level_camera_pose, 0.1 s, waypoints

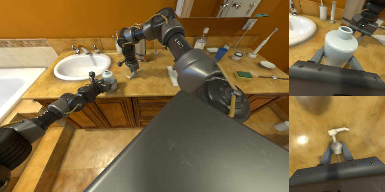R -85 522 630, 7 100 6, -67 0 74, 33. L -236 473 509, 30 34 89, 95 0 -32, 69. Camera 543, 0 79 61, 100 0 0
R479630407507600506433500574033 L441618377530534589595500468069

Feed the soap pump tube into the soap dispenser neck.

R478618404507600506433500574001 L441619377529534590595500469059
